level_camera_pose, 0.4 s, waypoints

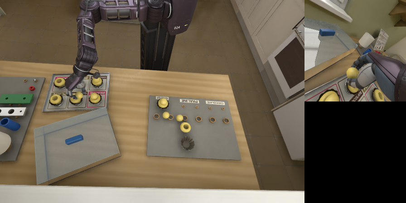R -302 643 377, -1 99 -12, -79 -8 -61, 27, tips 12 19 104, 20 58 105, 6 58 105, -8 35 50, -18 34 45. Base. Camera 770, 6 87 48, 100 -7 0
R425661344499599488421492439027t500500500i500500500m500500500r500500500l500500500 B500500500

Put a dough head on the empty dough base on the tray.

R399661348495599489408491463012t501506499i500498500m500497500
